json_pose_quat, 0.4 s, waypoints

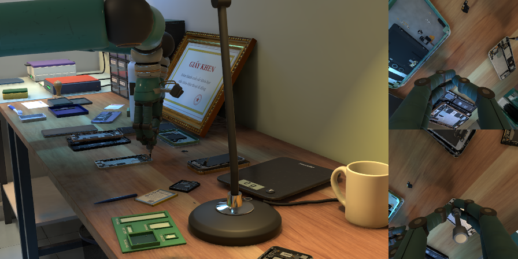R 518 -109 62, 0 0 -100, -73 -69 0, 4, tips 0 -10 145, 12 9 146, -12 13 146. L 563 42 38, -28 -12 -95, -70 -65 29, 0, tips 0 6 145, 12 -4 146, -12 -3 146. Base. Camera 71 -1256 391, 43 87 -25, 90 -45 -2
{"right": {"position": [0.518, -0.109, 0.062], "rotation": [0.001, 0.918, -0.397, 0.001], "gripper": 0.004, "thumb": [0.000, -0.010, 0.145], "index": [0.012, 0.009, 0.146], "middle": [-0.012, 0.013, 0.146]}, "left": {"position": [0.563, 0.042, 0.038], "rotation": [0.113, 0.903, -0.401, -0.104], "gripper": 0.000, "thumb": [0.000, 0.006, 0.145], "index": [0.012, -0.004, 0.146], "middle": [-0.012, -0.003, 0.146]}, "base": [0.000, 0.000, 0.000]}

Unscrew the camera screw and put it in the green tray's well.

{"right": {"position": [0.518, -0.109, 0.059], "gripper": 0.000, "thumb": [0.000, 0.009, 0.136], "index": [0.012, 0.000, 0.142], "middle": [-0.012, -0.008, 0.136]}, "left": {"thumb": [0.000, 0.004, 0.144], "index": [0.012, -0.002, 0.145], "middle": [-0.012, -0.002, 0.146]}}
